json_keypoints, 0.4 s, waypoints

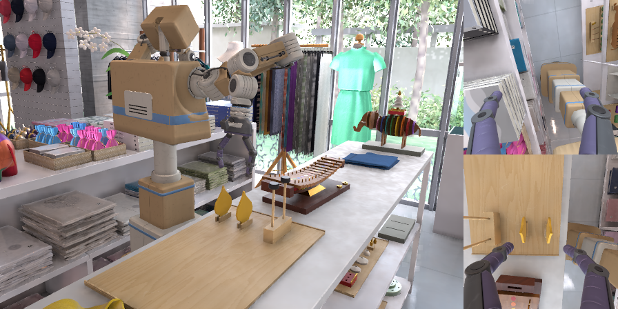R -149 -546 179, -16 -2 -99, -13 99 0, 84, tips 0 -54 146, 0 46 147. L 332 239 255, 0 0 -100, 0 -100 0, 126, tips 0 75 146, 0 -74 147. Base. Camera -943 -1289 498, 70 67 -25, 69 -72 1
{"right": {"points": [-129.7, -544.4, 297.5, -142.7, -598.0, 179.0, -156.3, -495.0, 179.4], "thumb": [0.0, -54.1, 146.2], "index": [0.0, 46.3, 146.7]}, "left": {"points": [331.8, 239.3, 374.9, 331.7, 166.2, 255.0, 331.6, 312.3, 254.9], "thumb": [0.0, 74.6, 146.0], "index": [0.0, -74.0, 146.6]}, "base": [0.0, 0.0, 0.000]}

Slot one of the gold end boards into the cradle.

{"right": {"points": [-152.2, -522.8, 255.7, -164.2, -561.6, 136.9, -174.0, -488.2, 137.0], "thumb": [0.0, -40.9, 146.2], "index": [0.0, 27.2, 146.7]}, "left": {"points": [332.9, 239.0, 374.6, 332.9, 166.0, 254.6, 332.7, 312.1, 254.6]}, "base": [-0.1, 0.0, 0.000]}
